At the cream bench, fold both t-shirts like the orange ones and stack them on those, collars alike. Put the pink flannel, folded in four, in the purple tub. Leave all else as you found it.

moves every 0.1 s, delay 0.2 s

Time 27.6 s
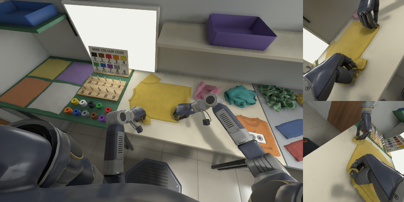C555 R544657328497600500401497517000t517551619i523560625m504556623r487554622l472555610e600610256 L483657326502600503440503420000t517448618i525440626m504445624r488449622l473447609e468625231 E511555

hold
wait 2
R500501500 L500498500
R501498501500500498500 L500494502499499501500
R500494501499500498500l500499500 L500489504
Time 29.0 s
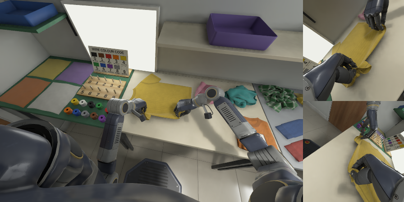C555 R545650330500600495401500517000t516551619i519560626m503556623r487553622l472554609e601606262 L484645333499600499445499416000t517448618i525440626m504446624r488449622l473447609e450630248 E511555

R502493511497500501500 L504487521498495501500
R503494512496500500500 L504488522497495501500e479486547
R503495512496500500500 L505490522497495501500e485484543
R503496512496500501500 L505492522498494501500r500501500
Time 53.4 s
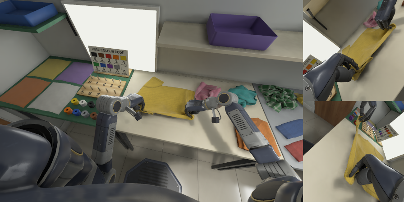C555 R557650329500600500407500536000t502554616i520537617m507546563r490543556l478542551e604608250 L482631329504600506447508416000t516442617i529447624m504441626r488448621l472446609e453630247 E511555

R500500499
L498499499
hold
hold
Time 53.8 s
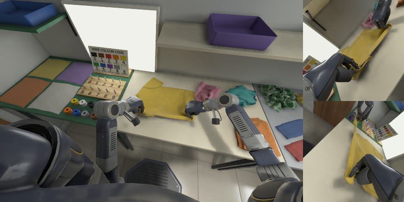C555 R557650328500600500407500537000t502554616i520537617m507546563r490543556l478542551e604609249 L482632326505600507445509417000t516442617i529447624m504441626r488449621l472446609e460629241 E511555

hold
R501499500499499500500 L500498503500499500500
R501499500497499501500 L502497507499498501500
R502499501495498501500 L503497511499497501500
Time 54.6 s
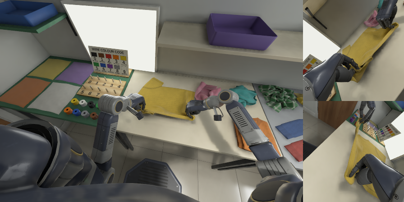C555 R558650328497600492406500534000t502554616i520537617m507546563r490543556l478542551e605607253 L483631331503600505449506414000t516442617i529447624m504441626r488449621l472446609e448631250 E511555

R503499503492496503500 L507499521496494502500
R503499503491496502500 L507500521496494501500
R503500503491496502500 L507502522496494501500
R503500504492496502500 L507505522496495502500
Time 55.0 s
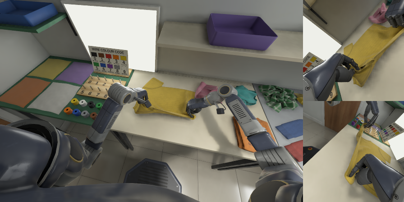C555 R559649329494598479404500528000t502554616i520537617m507546563r490543556l478542551e605604260 L487630340499600499457499410000t516442617i529447624m504441626r488449621l472446609e431626272 E511555

R503500505492496502500 L507508522496495502500
R503500505492497502500 L506510522496495502500
R502499505492497502500 L506512521496495502500
R502499505492498502500 L505512519496495501500
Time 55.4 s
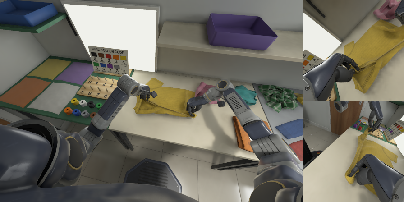C555 R560649330493594466403501523000t502554616i520537617m507546563r490543556l478542551e603600269 L490634349497600492464492407000t516442617i529447624m504442626r488449621l472446609e430621285 E511555

R503500504493499501500t517523487 L505512518497495501500
R503501504493499501500 L504514516497495501500
R502502504494500501500 L504515515498495501500
R502503504494500501500 L504516514498495501500
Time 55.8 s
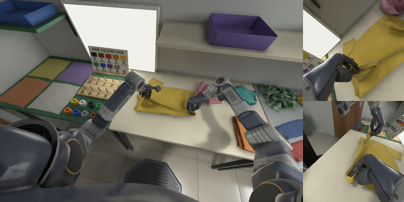C555 R561649332491589455402501520000t502555616i520537617m507546563r490543556l478542551e599596277 L492640357495599486470485406000t516442617i529447624m504442626r488449621l472446609e432618292 E511555

R502503503494500501500 L503517513498495501500e503494510
R502503503495500501500 L502517511498496500500
R502503502496500501500 L502515509499497500500
R501502501497500501500 L501511506499498500500
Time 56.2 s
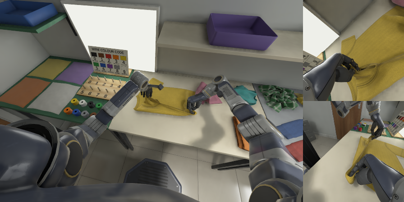C555 R562651334489584447402501520000t502555616i520537617m507546563r490543556l478542551e594593284 L494648363495598481477481405000t516442617i529447624m504442626r488449621l472446609e434616296 E511555

R501501500 L500507504500498500500
R500500499499500500500 L500503502
hold
hold
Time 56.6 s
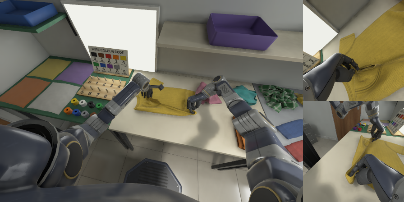C555 R563652335488582444402500521000t502555616i520537617m507546563r490543556l478542551e590591288 L494653365496598480480479404000t516442617i529447624m504442626r488449621l472446609e436616297 E511555

hold
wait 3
R499501501503500499500 L498500499
R498502504506500499500 L497502499
R497502504506499499500 L497502499501500500500
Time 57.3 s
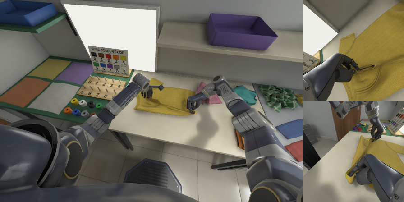C555 R562652336488582444402500521000t502555616i520537617m507546563r490543556l478542551e589591289 L494653365496598480480480404000t516442617i529447624m504442626r488449621l472446609e436616296 E511555

R497501503505499499500 L497502499502500500500
R498501502505500498500 L497501499502500500500
R499500501505500499500t517522487i504483487m500499500 L497500500502500500500
R500499500504500499500t514513494i502491494m500499502r500499502l500499501 L498500500504500499500t503489493i491512494m500510495r500497500l500498500
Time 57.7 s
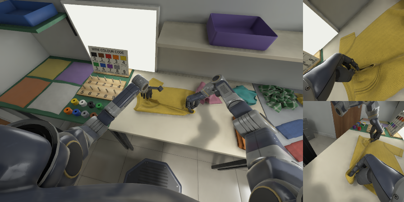C555 R561653338490586451402500520000t502555616i520537617m507546563r490543556l478542551e590592288 L493654365496598482480481404000t516442617i529447624m504442626r488449621l472446609e435617295 E511555

R500499500503500499500t509495503i498508503m500497505r500498506l501498506e505498498 L498499501505500499500t500508503i492504498m500504498r500494500l500495500
R500499500503500500500t509476508i496526508m500498506l501498505e504497499 L499499502505500499500t500529507i493489501m500492500r500486500l500488501
R500497500503500500500t511478508i496524508m499498510l501499507 L499499505505500499500t502526508i495495501m501499500r500493500l500494500
R500496501504500499500t517471507i496532506r500500502 L500499506505500499500t503539509i496487501m501492499r500490500l500490500
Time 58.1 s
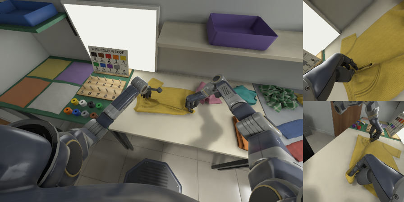C555 R561653339492589456402501520000t501553616i519539618m507544565r490541560l478540554e593592286 L493654366497599487480487403000t513443617i525445624m502441626r488445621l472443609e435618292 E511555

R499495502505500499500t513486503i498514502m500500505r500500502l500500502 L500498506504500499500t502515502i498495500m501498499r500497500l501496500
R499493503505500499500t504488501i499511500r500500502l500500501 L501497507504500499500t500511500i500489500m501490500r500490500l500489500
R499492503505500499500t498499500i500499500r500500502 L501497508504500499500t500499499i500498500m500498500r500497500l500497500
R500493503506500499500t496497499i500502499r500500502 L501496507t499506500i501491500m500491500r500490500l500490500
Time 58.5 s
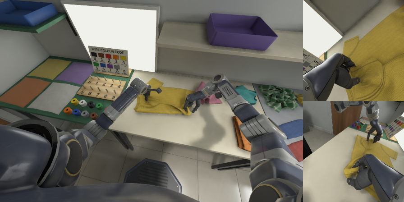C555 R561652340492592461402500520018t518524625i515571626m506543574r490541563l479539559e595592284 L493654369499600494480494402028t516476625i520434625m504434625r488434621l472432609e434619291 E511555

R500493502506500499500t498499500i500501500r500500502 L500496506501500500500t499502500i500497500m500497500r500496500l500496500
R500492501505500499500t499497500i500503500 L499495505501500500500t500507500i500493500m500493500r500493500l501493500
R499492501505500499500t500497500i500503500 L499495504t500503500i500498500m500497500r500498500l500498500
R500493501505500499500 L499494504501500499500t500505500i500496500m500495500r500496500l500496500
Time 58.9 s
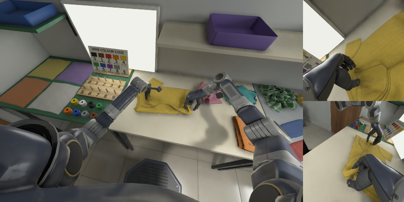C555 R562649342494595469402500520022t515521625i515573626m507543574r490540566l479539560e598592281 L493652372499600497479497402039t515480624i521426625m504426625r488425621l472424609e435618292 E511555

R500493501505500499500i500502500 L500494503i500497500r500497500l500497500
R500492502505500499500t500499500 L499493503501500500500t500503500i500496500m500497500r500496500l500496500
R499492502506500499500t500499500i500501500 L499493503t500503500i500497500m500497500r500497500l500497500
R499491501506500499500 L499492504501500500500m500498500
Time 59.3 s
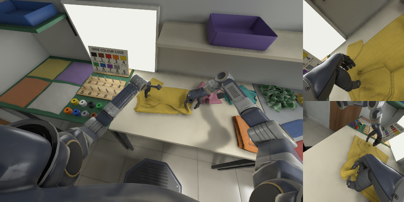C555 R562646344496597476402500520026t515518625i515575625m507543574r490540566l479539560e600593278 L493650374500600498479498402049t515485624i521422625m504421625r488421621l472419610e434617294 E511555

R500491500505500499500t500499500i500501500 L499491503t500502500i500498500m500498500r500498500l500498500
R500491501505500499500t500499500 L498490502501500500500
R500491501505500499500t500499500i500501500 L498490502t500502500m500499500r500498500
R500491500505500499500t500499500 L498490503i500499500m500499500r500499500
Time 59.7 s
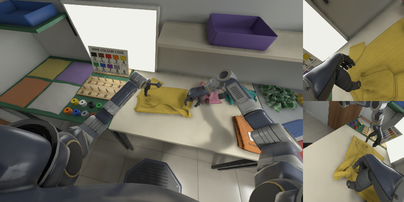C555 R562643345497599484402500520027t515517625i515576625m507543574r490540566l479539560e603593276 L492647376500600499479499402054t515487624i521419625m504419625r487418621l472416610e434616296 E511555

R500491500505500499500t500499500i500501500 L498489502i500499500r500499500l500499500
R500491500505500499500e506497496 L498489501e497495506
R499490500505500499500 L498489501e496495506
R499490500505500499500 L497488501501500500500e498495506
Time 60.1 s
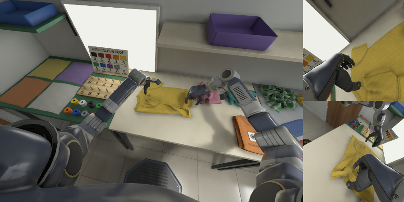C555 R562639346499600492402500520029t515517625i515577625m507543574r490540566l479539560e604593274 L492642377500600500479499402056t515489624i521418625m504418625r487417621l472415610e434615298 E511555

R500491500505500499500 L497488500
R500494499 L498492499
hold
R499499499501500500500
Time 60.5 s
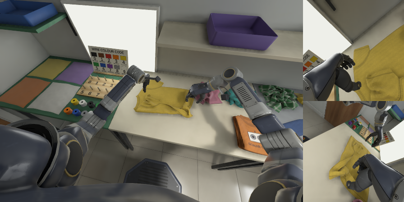C555 R562635346500600499402500520029t515516625i515578625m507543574r490540566l479539560e607592271 L491637378500600500479500402057t515489624i521418625m504418625r487417621l472414610e433613300 E511555

hold
hold
R500500499500502500500 L502499499500501500500
R500500498500505500500 L505499499500503500500l501501500
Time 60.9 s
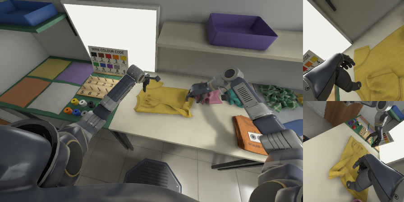C555 R562635346500600500402500520029t515516625i515578625m507543574r490540566l479539560e607592271 L491637378500600500479500402057t515489624i521418625m504418625r487417621l472414610e433613300 E511555

R501499497500508500500 L508499498500505500500
R501499496500510500500 L511500497500506500500t500498500i500501500r500501500
R501500496500513500500 L514500497500507500500t500499500m500501500
R501501496500515500500 L516500497500508500500r500502500l500501500
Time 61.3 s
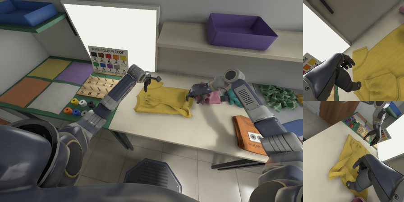C555 R562635346500600500404500529029t515516625i515578625m507543574r490540566l479539560e608593269 L494637378500600500474500403057t515489624i521418625m504418625r487417621l473415610e433612300 E511555

R501501496500515500500 L517500497500509500500t500495500i500503500m500502500r500501500
R501501495500515500500i500499500e503505486 L517500497500509500500t500499500i500501500m500501500r500501500l500502500
R500501495500516500500e503505486 L517500497500509499500t500495500i500503500m500502500r500501500
R500502495500516500500t500501500 L518500497500509499500t500499500i500501500m500501500r500502500
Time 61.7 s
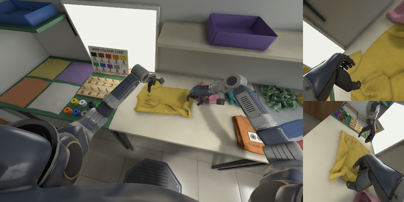C555 R563635344500600500413500549029t515516625i515578625m507543574r490540566l479539560e609597263 L501638377499600500462500407052t515486624i521420625m504419625r487418621l473416610e435611302 E511555

R500502495500515500500 L518500497500508500500t500501500m500501500
R500502495500515500500 L518500497500508500500t500501500r500502500l500501500
R500502496500516499500 L519500497501508500500i500501500m500501500
R500503496500516500500i500499500 L519501497500508500500r500502500l500502500
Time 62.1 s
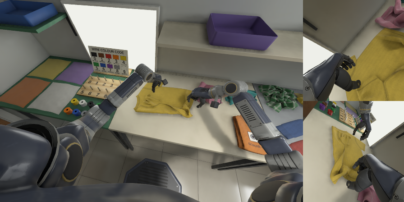C555 R563637343500600500427500568028t515517625i515577626m507543574r490540566l479539560e609600256 L509638376499600500451499413050t515485624i521421625m504420625r488420621l473418610e438609305 E511555

R500503495500515500500 L519501497500508499500t500495500i500503500m500501500r500501500e507493508
R499503495500515500500t500502500i500498500 L519501498500508499500t500498500i500502500m500503500r500502500
R499504495500515499500t500501500i500499500e496507492 L519501497500508500500t500493499i500504499r500501500l500501500
R499505495500515499500t500502500i500498500e496507493 L520501497500508500500t500499500i500501500m500503500r500502500l500502500
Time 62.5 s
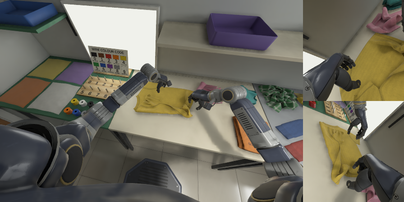C555 R564638341500600500445500584028t515517625i515576626m507543574r490540566l479539560e608604251 L518639375500600500440500420046t515483624i521423625m504421625r488422621l473420610e441607308 E511555

R500504495500516500500t500501500i500500499 L520501497501508500500t500497500i500502500m500501500
R499504495500516500500i500500499 L520502497501507499500t500502500i500499500r500502500l500502500
R499505495500516500500i500501500 L520502497500507499500t500496500i500502500m500501500
R498505495500516500500t500501500 L521503497500508500500t500501500i500499500m499500500r500502500l500502500
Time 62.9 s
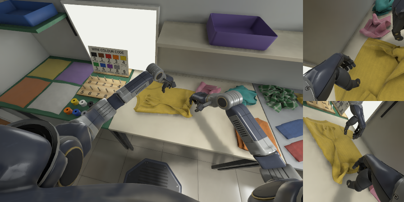C555 R563640339500600500467500594025t515519625i515574625m507543574r490540566l479539560e605608247 L527640374499600500431500428041t515480624i521425625m504424625r488424622l473421610e445605311 E511555

R498506495500517499500t500506499i500496500m500500499r500500499l500500499 L524507497500508500500t500495500i500503500m500501500l500502500
R498508495500518499500t500501500i500498500m499500500r500499500l501500500 L527511497500508500500t500499500m500503500r500503500
R497510495500517500500t500504500i500496500m500500499r500500499 L527514497500508500500t500494499i500503500m500502500r500502500l500502500
R498511495500515500500t500498500i500501500m500500501r500500501l500500501 L524515497500507499500t500501500i500501500m500502500
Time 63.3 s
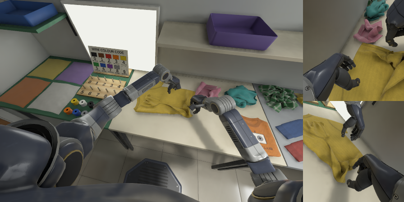C555 R563643338500600500492500600022t515522624i515573625m507543574r490540565l478539559e600613245 L537642373500600500423500437037t515478624i521426625m504425625r488426622l473424610e452602313 E511555

R499507496500509500500t500498500e493505498 L514509498501504499500m500501500
hold
R499499499
R498499499500500499500
